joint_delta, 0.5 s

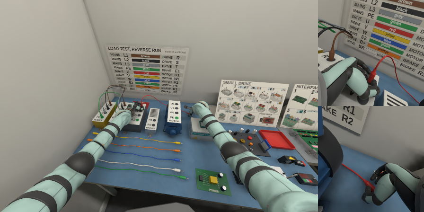R joints 47 24 -8 50 30 -61 67, 683 -324 11, 17 24 -95, 81 -59 0, 11, tips 14 23 90, 15 55 92, 5 37 63. L joints 54 11 -27 45 38 -15 76, 723 29 92, 39 -82 -41, -90 -43 -1, 10, tips 15 -24 90, 15 -55 91, 5 -36 62. Torso joints 267. Base. Head -7 36. Camera 134 -11 602, 74 -10 -66, -12 -99 1

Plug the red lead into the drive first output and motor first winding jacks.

R505496494469491532489501t500499501i500500500m500500500 L500500500500500500500501t500499500i500500500m500500500 B500500500
